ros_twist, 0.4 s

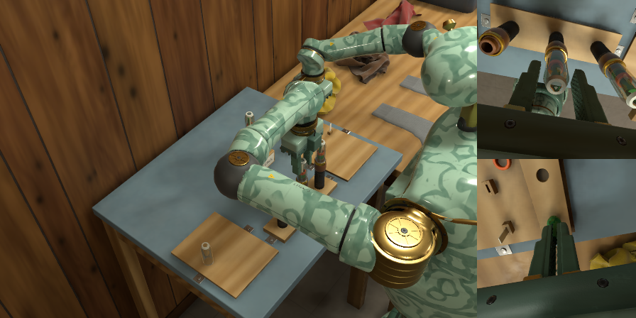R 585 -300 55, -1 0 -100, 100 0 -1, 4. L 420 -5 158, 0 0 -100, -2 -100 0, 36. Base. Camera -116 784 1097, 50 -52 -69, -77 -63 -8

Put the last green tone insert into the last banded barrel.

right_twist: {linear: {x: -0.020, y: 0.044, z: 0.154}, angular: {x: 0.00, y: 0.00, z: 0.00}}
right_gripper: {position: 0.000}
left_twist: {linear: {x: 0.021, y: 0.069, z: 0.144}, angular: {x: 0.00, y: 0.00, z: 0.00}}
left_gripper: {position: 0.036}
cmd_vel: {linear: {x: 0.000, y: 0.000}, angular: {z: 0.000}}
